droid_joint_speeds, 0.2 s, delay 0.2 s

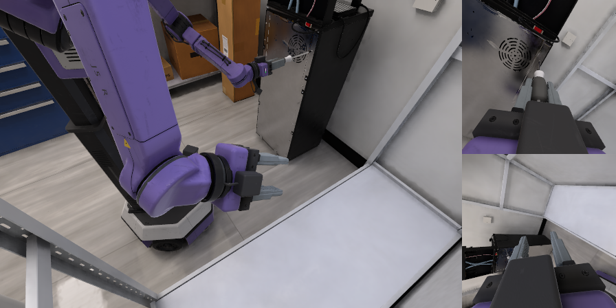R joints 145 25 -45 123 -100 76 57, 439 -445 981, 81 31 -50, -21 -64 -74, 47. L joints 22 28 121 82 -85 87 -80, 603 244 837, 89 46 -1, 44 -84 31, 29. Torso joints 785. Base. Camera 354 -671 1312, 2 65 -76, 100 -6 -3

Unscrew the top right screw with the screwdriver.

[0.00, 0.00, 0.00, 0.00, 0.00, 0.00, 0.00, 0.50, -0.03, 0.00, 0.05, 0.03, 0.02, -0.06, 2.05, 0.79, 0.000, 0.000, 0.000, 0.00]
